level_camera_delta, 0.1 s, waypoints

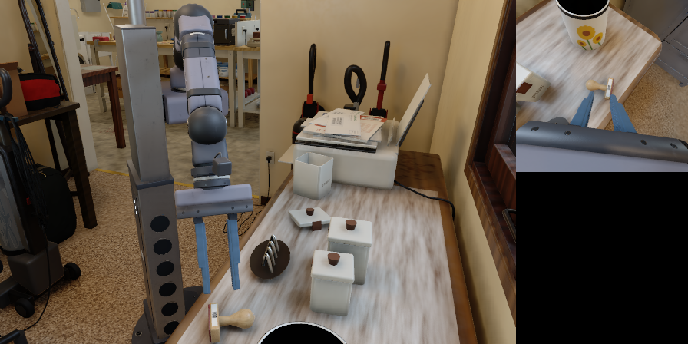R -62 436 524, 10 89 -45, -98 1 -20, 38. Camera 1232, 0 40 92, 100 0 0

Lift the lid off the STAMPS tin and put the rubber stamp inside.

R484500507504507501500
